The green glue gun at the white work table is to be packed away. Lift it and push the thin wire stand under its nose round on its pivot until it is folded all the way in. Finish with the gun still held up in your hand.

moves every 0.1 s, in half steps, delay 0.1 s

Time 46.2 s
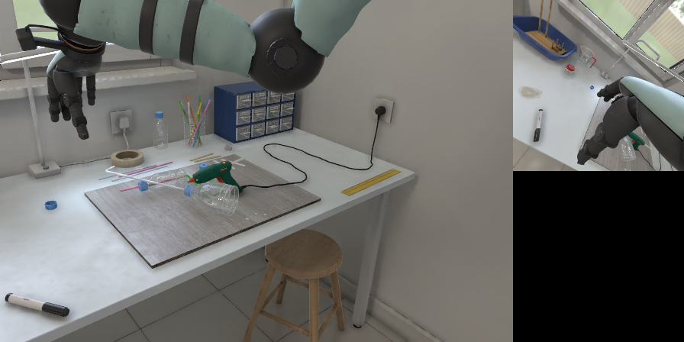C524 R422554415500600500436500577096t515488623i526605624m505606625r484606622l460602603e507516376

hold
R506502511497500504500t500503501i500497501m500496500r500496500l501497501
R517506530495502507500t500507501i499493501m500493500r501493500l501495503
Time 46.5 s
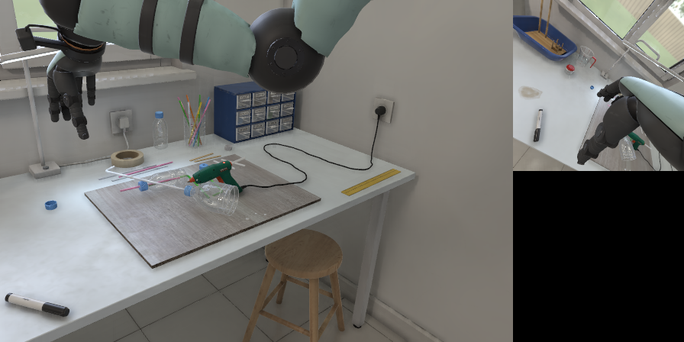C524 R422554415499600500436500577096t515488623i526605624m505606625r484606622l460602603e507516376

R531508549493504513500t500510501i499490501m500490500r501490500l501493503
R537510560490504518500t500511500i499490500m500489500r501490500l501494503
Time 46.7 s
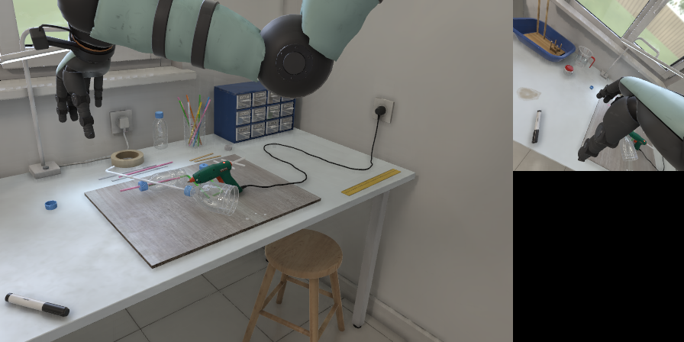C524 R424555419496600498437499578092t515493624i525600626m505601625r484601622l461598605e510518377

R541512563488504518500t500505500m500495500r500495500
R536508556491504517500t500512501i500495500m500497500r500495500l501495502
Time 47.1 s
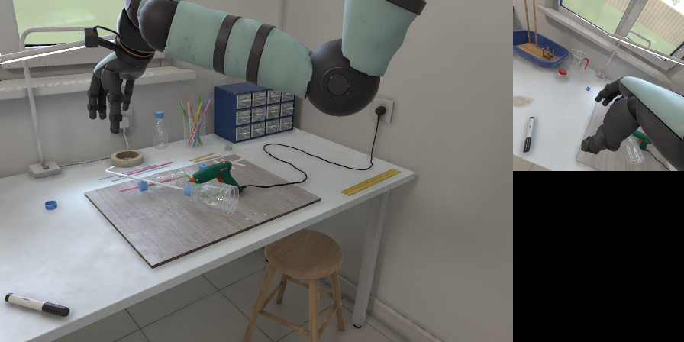C524 R432557432484598491440497580072t515505625i524591626m505593625r485592622l463592608e526525383

R530508547491504515500t500512500i500493501m500495500l500498501
R530510547491504515500t500499500i500498500m500499500r500499500l501495502
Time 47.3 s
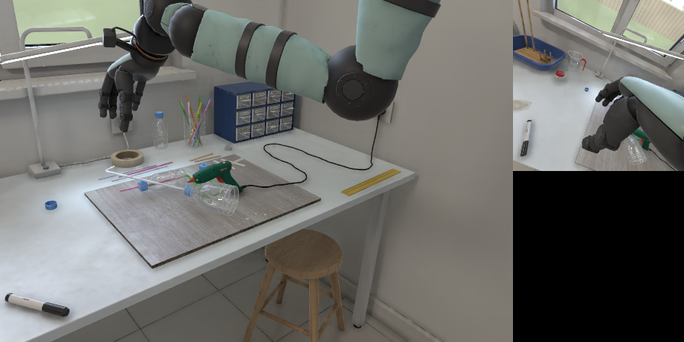C524 R435558437479597488441497581071t515505625i524590625m505591625r485591622l462594607e533526384

R530508547491504517500m500499500r500499500
R533510551491504517500
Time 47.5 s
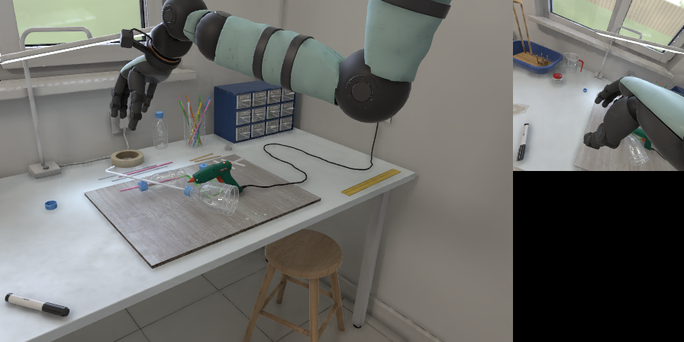C524 R438559442473595485442496582064t515509625i524587626m505590625r485590622l463590609e537527385

R539512563490504518500
R543514572488504522500
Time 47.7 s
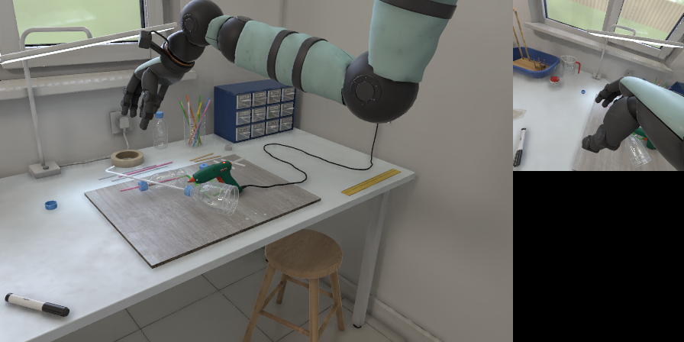C524 R442560448467593483444496583069t515505625i524589625m505589625r485589622l463589609e540528386

R548516579485504524500
R551516583485504524500
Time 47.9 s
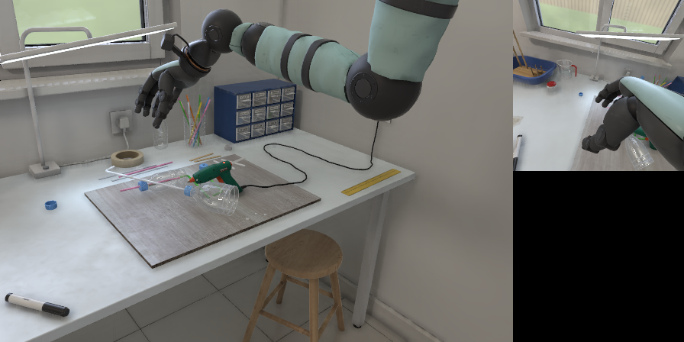C524 R446561456459589479446495584070t515504625i524589625m505589625r485589622l463589609e542528389

R555516584485506526500
R553516584485506526500
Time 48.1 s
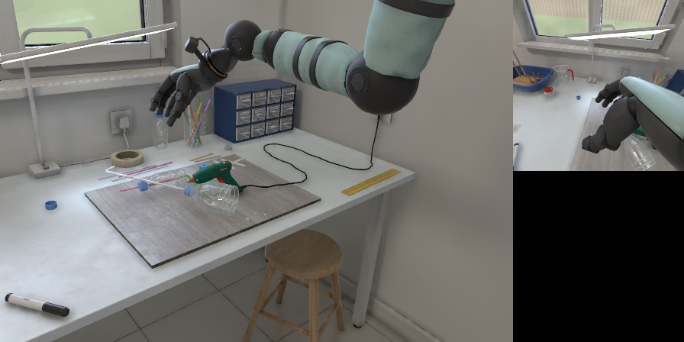C524 R452563465450583475448494585070t515504625i524589625m505589625r485589622l463589609e543527394

R552516586485506524500
R552516588485506524500
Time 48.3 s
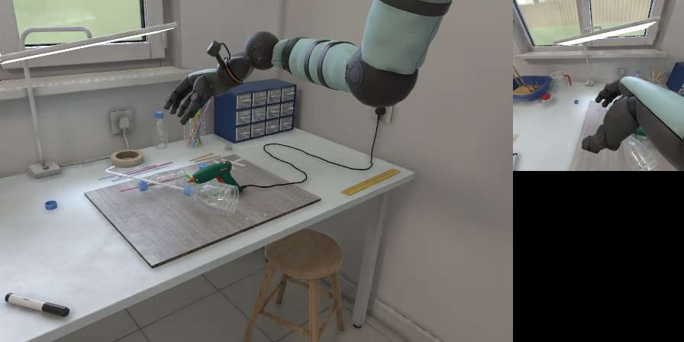C524 R458564474442576472451494587070t515504625i524589625m505589625r485589622l463589609e544526399

R548516579486506522500
R543514572488504520500
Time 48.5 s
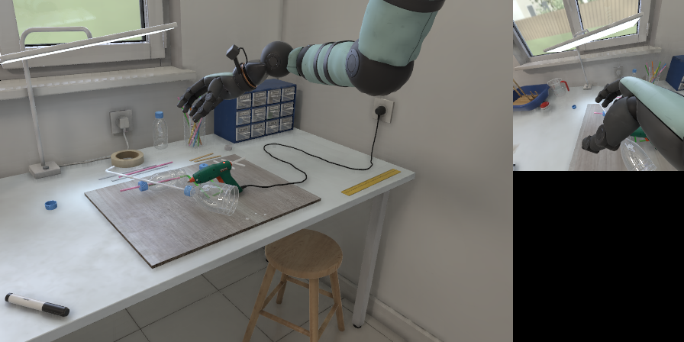C524 R464566483434569469453495588070t515504625i524589625m505589625r485589622l463589609e546523408

R535512560491504517500
R530510547493504513500
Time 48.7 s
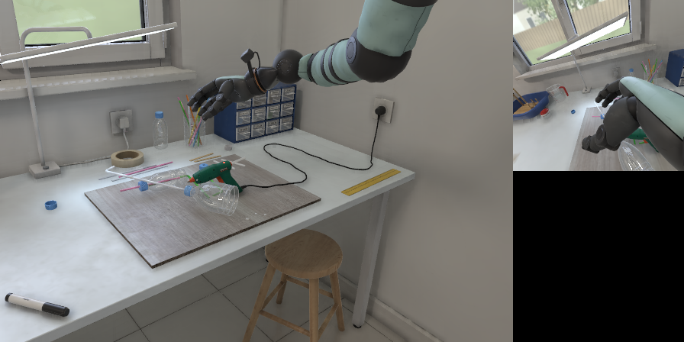C524 R468567491429562467455495589070t515504625i524589625m505589625r485589622l463589609e547520416

R516508523495502507500
hold
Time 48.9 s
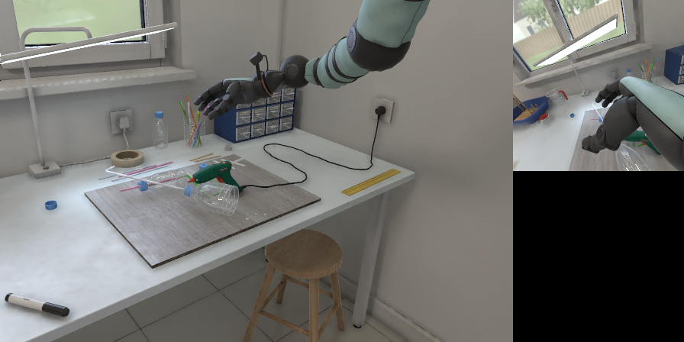C524 R471568495426558467456495590070t515504625i524589625m505589625r485589622l463589609e548516423

hold
hold
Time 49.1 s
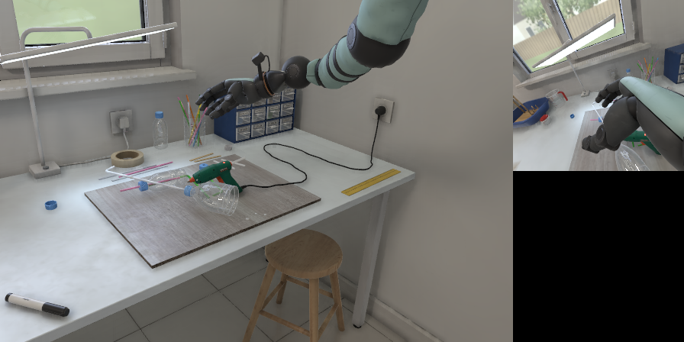C524 R471568495426558466456496590070t515504625i524589625m505589625r485589622l463589609e549515424

hold
R500500500 B502493500
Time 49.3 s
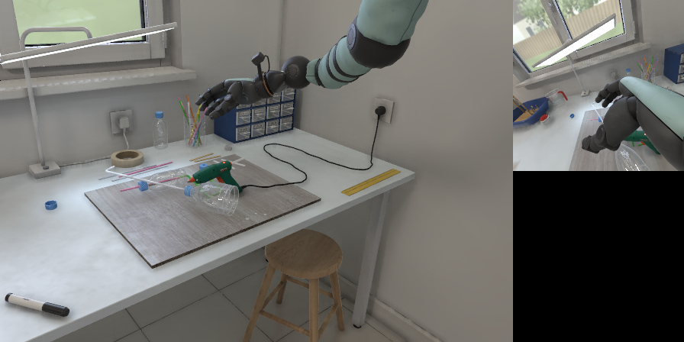C524 R471568495426558466456496590070t515504625i524589625m505589625r485589622l463589609e548516424

B506480500
B511466499
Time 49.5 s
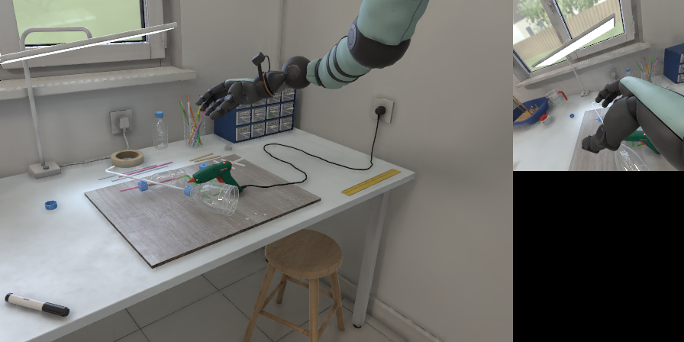C524 R472568497426558466456496590070t515504625i524589625m505589625r485589622l463589609e549516425

B515455499
B517449500
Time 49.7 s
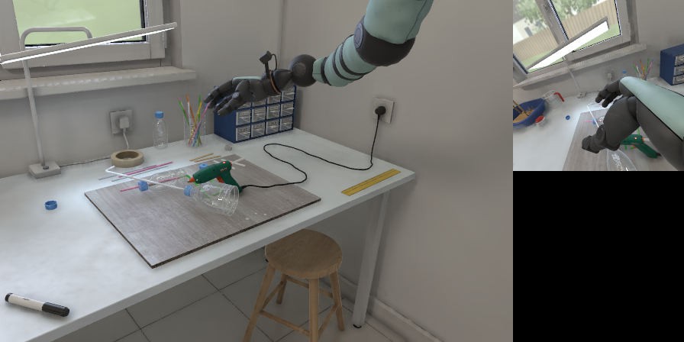C524 R477568504426558467456496590070t515504625i524589625m505589625r485589622l463589609e553516431

B517446500
B516448499
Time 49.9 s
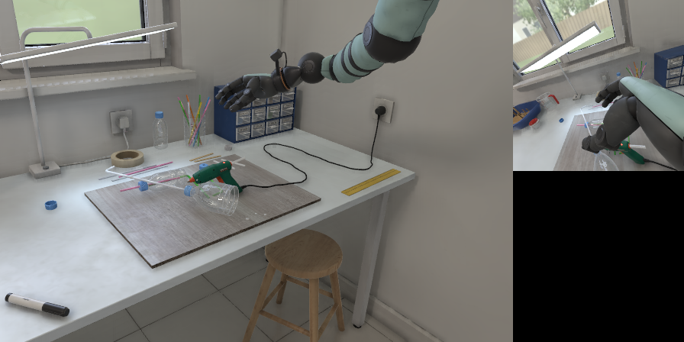C524 R484568515426558467456496590070t515504625i524589625m505589625r485589622l463589609e559516441

B514456499
B511466500
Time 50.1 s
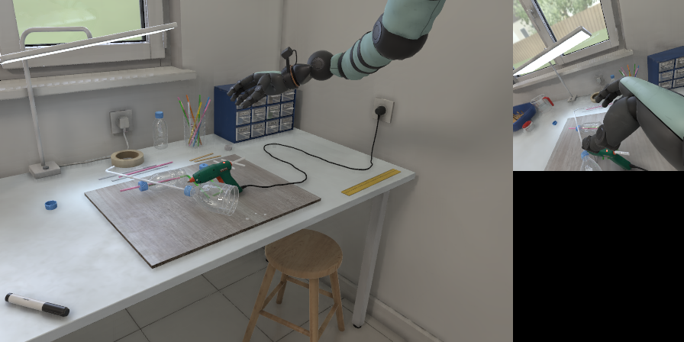C524 R491568525426558467456496590070t515504625i524589625m505589625r485589622l463589609e566516452

B507479500
hold
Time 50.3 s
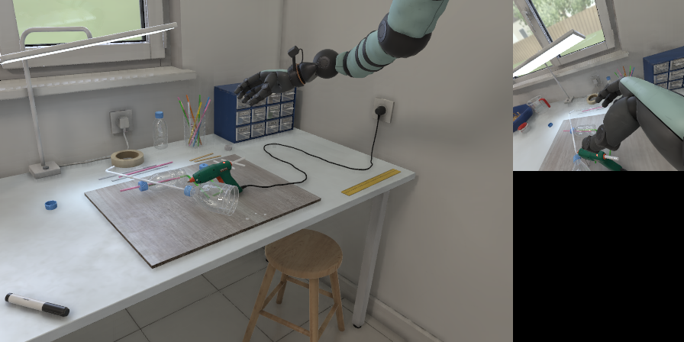C524 R494568532426558467456496590070t515504625i524589625m505589625r485589622l463589609e571516459

hold
B500500500
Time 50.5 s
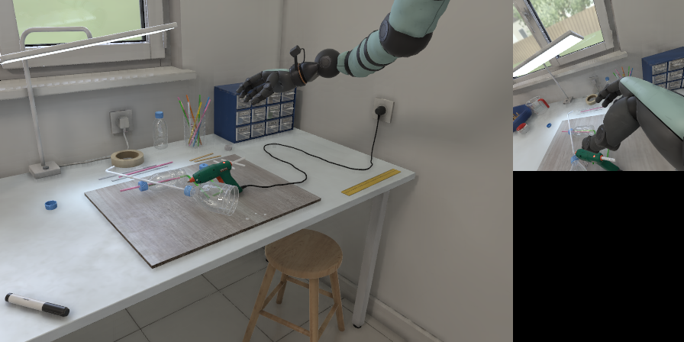C524 R495568532426558467456496590070t515504625i524589625m505589625r485589622l463589609e572515461

R502504502
R502514502e500514500
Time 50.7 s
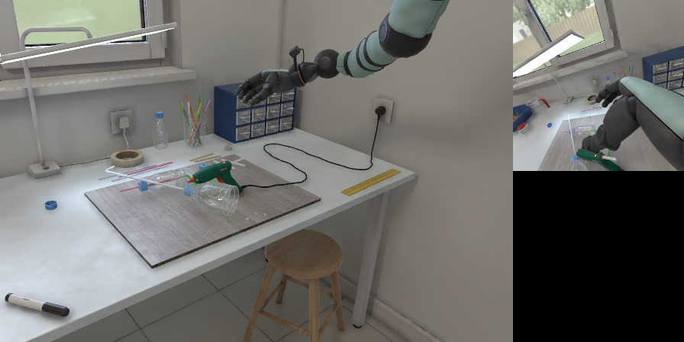C524 R495568532426558467456496590070t515504625i524589625m505589625r485589622l463589609e572516461

R500526500e500530498
R500538498e500540500
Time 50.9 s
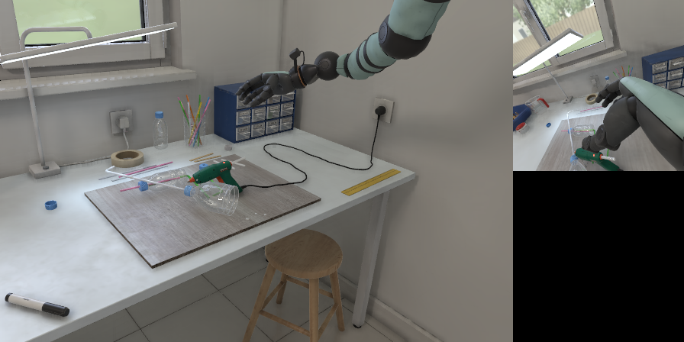C524 R495570532426558467456496590070t515504625i524589625m505589625r485589622l463589609e572516461

R500548500e499538504
R500550500e499536506
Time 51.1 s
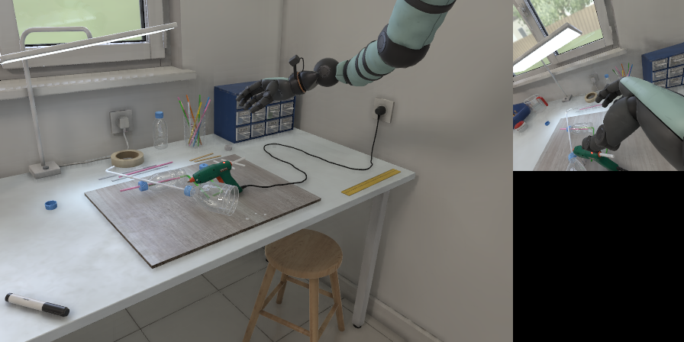C524 R495575532426558467456496590070t515504625i524589625m505589625r485589622l463589609e572521461

R500542502e499538504
R500540502e500540500
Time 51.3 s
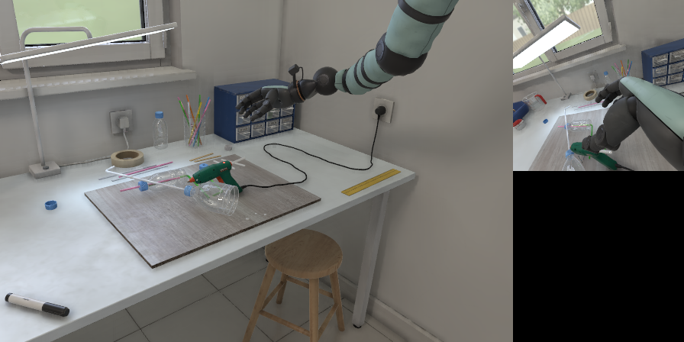C524 R495580532426558466456496590070t515504625i524589625m505589625r485589622l463589609e572525462

R500540500e500542498
R500540500e500542498
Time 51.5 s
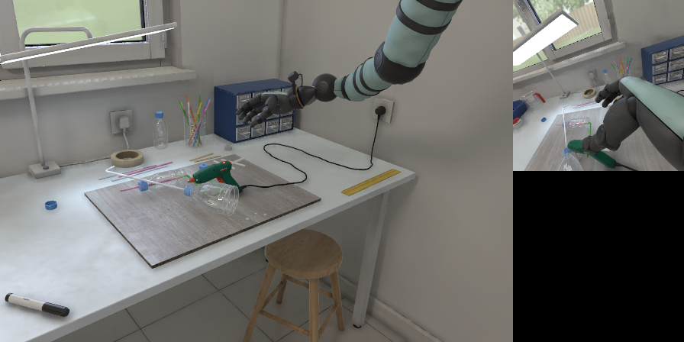C524 R495585532426558467456496590070t515504625i524589625m505589625r485589622l463589609e572529462

R500540500e500542500
R500538500e500542500
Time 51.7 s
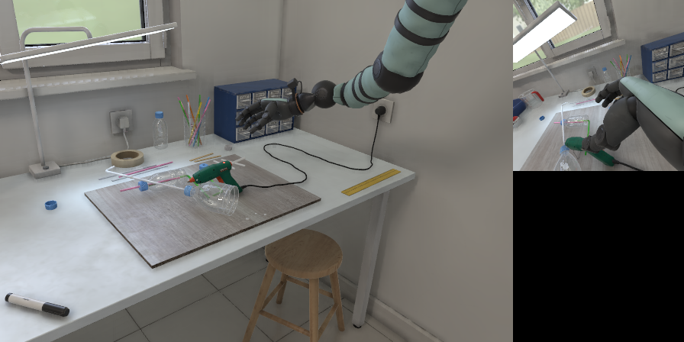C524 R495590532426558467456496590070t515504625i524589625m505589625r485589622l463589609e572534462

R500540500e500540500
R500540500e500540500
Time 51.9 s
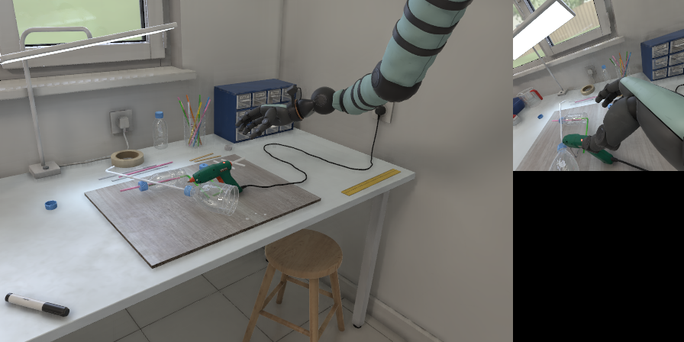C524 R495594532426558467456496590070t515504625i524589625m505589625r485589622l463589609e572538462

R500540500e500540500
R500540500e500540500
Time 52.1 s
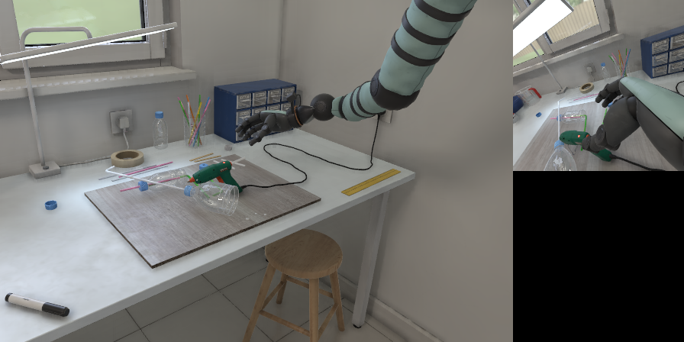C524 R495598532426558467456496590070t515504625i524589625m505589625r485589622l463589609e572543462

R500538500e500540498
R500530500e501542496
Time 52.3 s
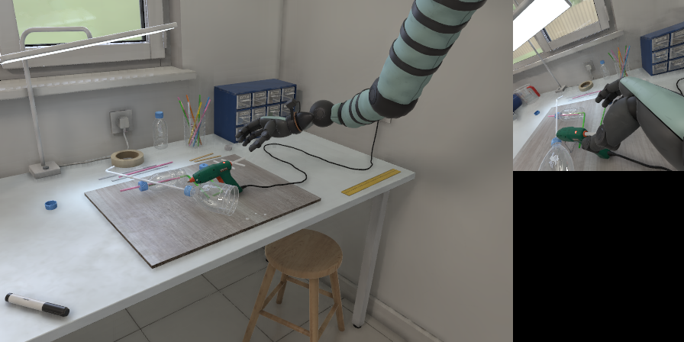C524 R495603532426558467456496590070t515504625i524589625m505589625r485589622l463589609e572547462

R500518500e501534494
hold
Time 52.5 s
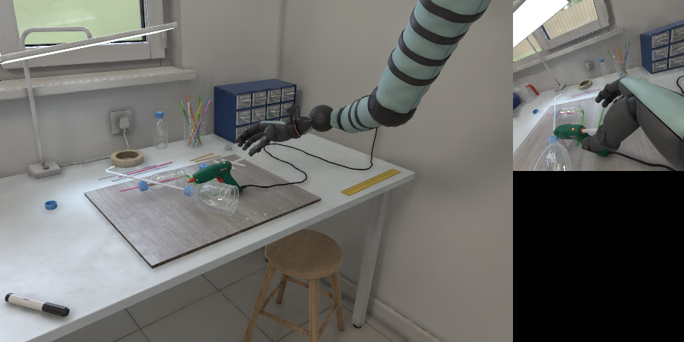C524 R495606532426558467456496590070t515504625i524589625m505589625r485589622l463589609e572552461

hold
hold
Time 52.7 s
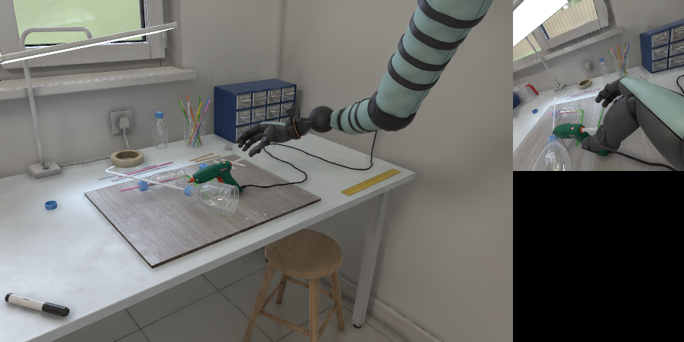C524 R495606532426558467456496590070t515504625i524589625m505589625r485589622l463589609e572554461

hold
hold
R485514491t500501500i500496500m500497500r500497500l501497500
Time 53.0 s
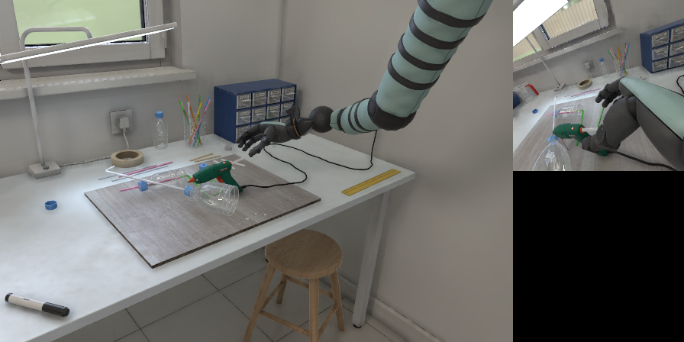C524 R495606532426558467456496590070t515504625i524589625m505589625r485589622l463589609e572554461

R469530482t500505500i499493500m500494500r501494500l501494500
R460540474t500508500i499490500m500491500r501491500l502492500
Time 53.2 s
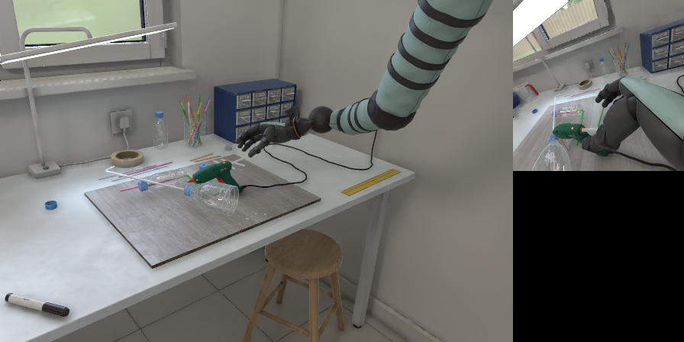C524 R494607532426558467456496590069t515504625i524588625m505589625r485589622l463588609e572554461

R460540476t500511500i499494500m500495500r500495500l501495500
R461536478i500495500m500495500r500495500l501495500
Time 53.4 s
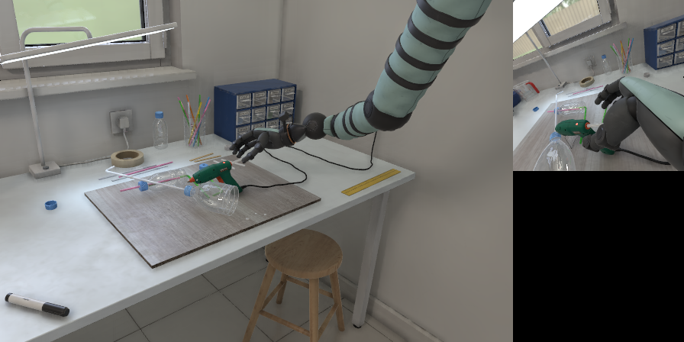C524 R489611529426558466456496590059t515508625i524582625m505584625r486583622l464583609e569554460

R463532480t500503500m500496500r500496500
R471526484t500499500i500499500m500499500
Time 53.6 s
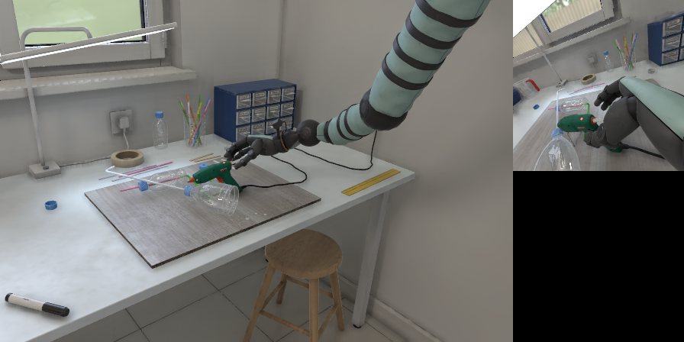C524 R485616527426558466456496590050t515515625i523579625m505581625r486581622l465580609e567554460

R480518490t500507499i500496500m500498500
R491508496t500501500i500499500
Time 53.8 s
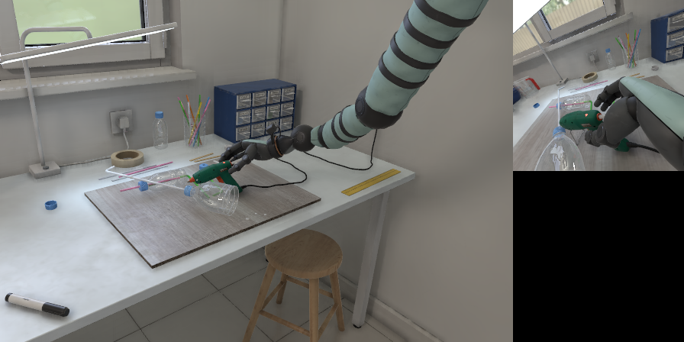C524 R481619525426558466456496590048t515515625i523578625m505578625r486578622l465578609e565553461

R496504497t500504500i500498500m500498500
Rt500498500i500501500
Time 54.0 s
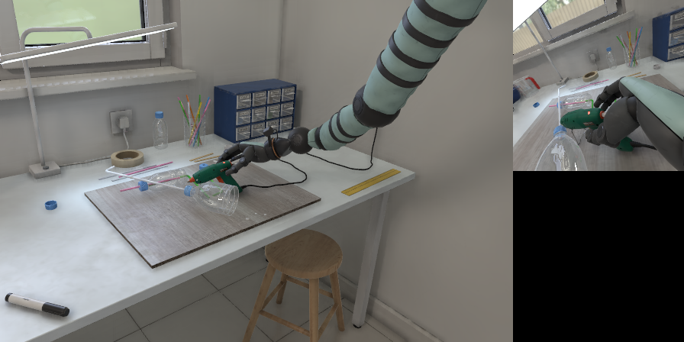C524 R480620524426558467456496590043t515519624i523576625m505578625r487577622l465578609e564553461

R500500500
hold
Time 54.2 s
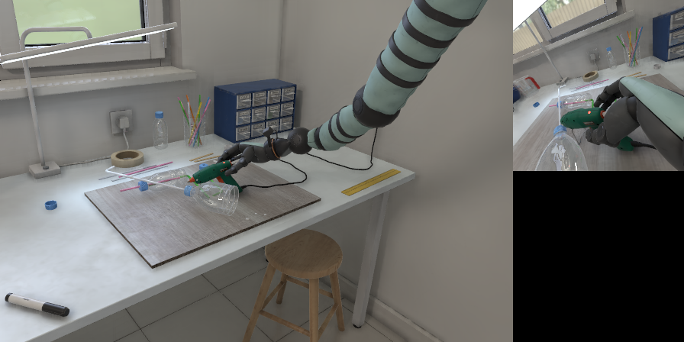C524 R480620524426558467456496590043t515518624i523576625m505577625r487577622l465578609e564553461

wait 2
R500500502
hold
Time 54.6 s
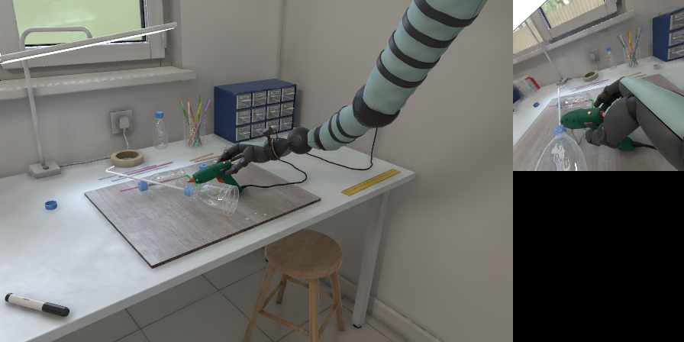C524 R480620524426558467456496590045t515517624i523576625m505577625r487577622l465578609e564553461

hold
hold
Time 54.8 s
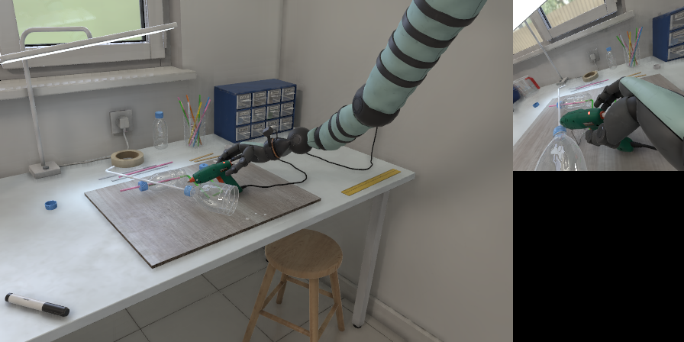C524 R480620525426558467456496590045t515517624i523576625m505577625r487577622l465578609e564552462

Rt500502500i500499500m500498500r500498500l500498500
Rt500505500i500495500m500495500r500495500l501495500
Rm500495500l501495500
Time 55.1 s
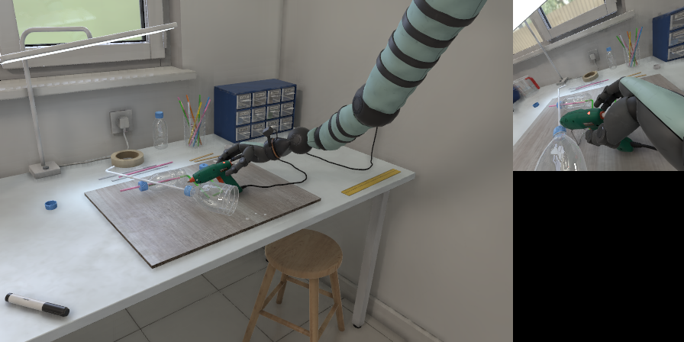C524 R480620525426558467456496590044t515517624i523576625m505576625r487577622l466577609e564552462

Rt500505500i500496500m500495500r500495500l501495500
Rt500504500i500496500m500495500r500495500l501495500
